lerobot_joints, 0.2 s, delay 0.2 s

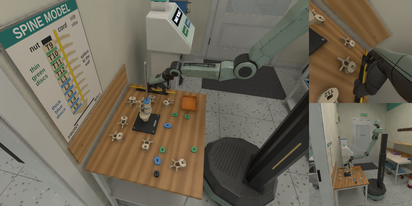R joints -18 20 63 -15 -46 8, 692 168 57, 7 -16 -98, 97 24 3, 35, tips 20 19 135, 20 94 136, 8 53 89, -14 48 80. Torso joints 737. Base. Camera 179 884 825, 42 -57 -71, -81 -59 -1
{"j1.pos": -18.1, "j2.pos": 19.7, "j3.pos": 63.2, "j4.pos": -15.1, "j5.pos": -45.5, "j6.pos": 7.9, "grip.pos": 31, "thumb_x.pos": 20.2, "thumb_y.pos": 19.0, "thumb_z.pos": 135.0, "index_x.pos": 20.5, "index_y.pos": 93.7, "index_z.pos": 136.3, "middle_x.pos": 7.9, "middle_y.pos": 52.7, "middle_z.pos": 89.3, "ring_x.pos": -13.5, "ring_y.pos": 48.2, "ring_z.pos": 79.6, "t1.pos": 737.2, "forward.pos": 0.0, "left.pos": 0.0, "turn_left.pos": 0.0}

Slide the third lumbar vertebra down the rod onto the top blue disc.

{"j1.pos": -18.9, "j2.pos": 21.1, "j3.pos": 59.9, "j4.pos": -16.4, "j5.pos": -43.8, "j6.pos": 9.8, "grip.pos": 30, "thumb_x.pos": 20.0, "thumb_y.pos": 19.0, "thumb_z.pos": 134.7, "index_x.pos": 20.5, "index_y.pos": 93.7, "index_z.pos": 136.4, "middle_x.pos": 8.0, "middle_y.pos": 52.7, "middle_z.pos": 89.4, "ring_x.pos": -13.5, "ring_y.pos": 48.2, "ring_z.pos": 79.7, "t1.pos": 737.1, "forward.pos": -0.3, "left.pos": 0.0, "turn_left.pos": 0.0}
